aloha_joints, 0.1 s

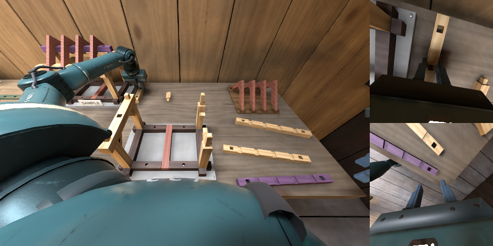R joints 101 62 -94 109 -84 94 -28, 428 -292 120, 0 -1 -100, 96 -27 0, 44. L joints 67 70 -66 69 -105 76 28, 513 574 28, 23 12 -97, 50 -87 1, 23. Torso joints 283. Base. Head 30 48. Camera 98 39 429, 58 33 -74, 50 -87 0
[1.169, 1.218, -1.156, 1.197, -1.826, 1.319, 0.489, 0.21, 1.755, 1.088, -1.638, 1.901, -1.461, 1.644, -0.483, 0.40, 0.283, 0.000, 0.000, 0.000, 0.523, 0.839]

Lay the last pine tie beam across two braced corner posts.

[1.198, 1.246, -1.143, 1.284, -1.832, 1.380, 0.542, 0.00, 1.755, 1.088, -1.638, 1.901, -1.462, 1.643, -0.484, 0.40, 0.283, 0.000, 0.000, 0.000, 0.523, 0.839]
